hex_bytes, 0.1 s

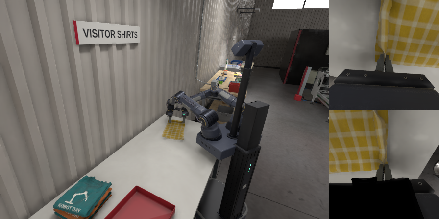R 238 849 1695, 1 100 0, 18 0 98, 3. L 91 863 1715, 0 100 -1, -18 -1 -98, 3. Base. Camera 889, 2 39 92, 100 -4 0

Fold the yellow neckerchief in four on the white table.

7FF7EB7C6800800800F2D80080F7C2800800800FA2800800800
